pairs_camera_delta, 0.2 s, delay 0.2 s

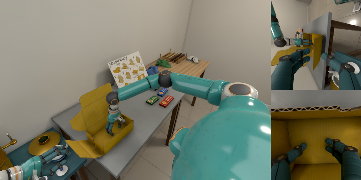R -122 240 842, -2 84 54, -63 41 -66, 50, tips 0 -34 146, 12 33 147, -12 33 147. L -294 280 569, 55 3 83, -31 94 17, 30, tips 0 24 145, 12 -23 147, -12 -23 147. Base. Camera 679, 2 -84 -54

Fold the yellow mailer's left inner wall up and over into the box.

R: position x=+2 y=+11 z=+8 rotation rx=+0.4 ry=+0.5 rz=-0.5 grip=+8 thumb thumb_x=+0 thumb_y=-2 thumb_z=+1 index index_x=+0 index_y=+9 index_z=+2 middle middle_x=+0 middle_y=+3 middle_z=+2 | L: position x=+3 y=+40 z=+37 rotation rx=+1.7 ry=+1.1 rz=-0.9 grip=+1 thumb thumb_x=+0 thumb_y=+0 thumb_z=+0 index index_x=+0 index_y=-1 index_z=+0 middle middle_x=+0 middle_y=-1 middle_z=+0 | base forward=+0 left=+0 turn_left=+0.0
